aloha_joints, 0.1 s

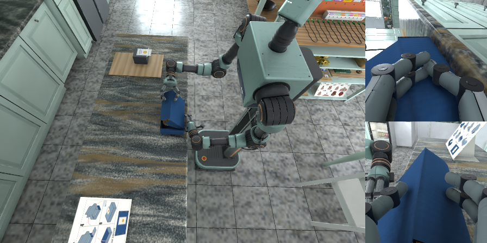R joints 11 5 83 85 -93 -2, 477 -40 1068, -2 98 -17, 99 4 12, 50, tips 0 -34 146, 12 32 147, -12 34 147. L joints -17 -3 95 70 -73 -97, 360 6 932, 23 -92 -33, -8 32 -94, 0, tips 0 5 145, 12 -3 146, -12 -3 146. Torso joints 871. Base. Camera 413 538 1910, -2 -45 -89, -100 -2 3
[-0.303, -0.052, 1.661, 1.228, -1.278, -1.699, 0.00, 0.000, 0.005, 0.145, 0.012, -0.003, 0.146, -0.012, -0.003, 0.146, 0.200, 0.085, 1.453, 1.482, -1.615, -0.042, 0.39, 0.000, -0.034, 0.146, 0.012, 0.032, 0.147, -0.012, 0.034, 0.147, 0.871, 0.000, 0.000, 0.000]

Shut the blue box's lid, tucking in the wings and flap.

[-0.303, -0.052, 1.660, 1.228, -1.279, -1.699, 0.00, 0.000, 0.005, 0.144, 0.012, -0.002, 0.146, -0.012, -0.003, 0.146, 0.245, 0.077, 1.338, 1.473, -1.630, -0.003, 0.38, 0.000, -0.034, 0.146, 0.012, 0.032, 0.147, -0.012, 0.031, 0.146, 0.871, 0.000, 0.000, 0.000]
